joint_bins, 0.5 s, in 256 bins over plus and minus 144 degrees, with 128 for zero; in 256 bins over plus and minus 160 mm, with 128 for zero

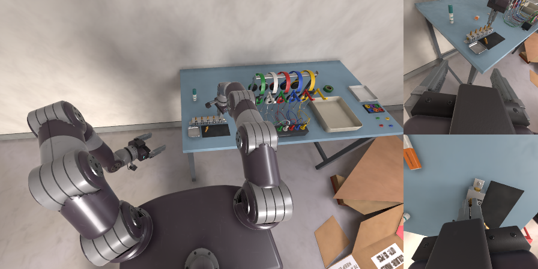R joints 5 69 19 40 -1 47 64, 623 -243 63, 9 -2 -100, -93 -36 -8, 7. L joints 22 40 38 107 -71 -65 -7, 444 137 149, 56 -69 -45, -79 -62 -3, 94. Torso joints 777. Camera 13 -12 839, 53 -10 -84, -18 -98 0

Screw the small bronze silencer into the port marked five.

128 128 128 128 128 128 183 0 128 128 128 128 128 128 128 255 128
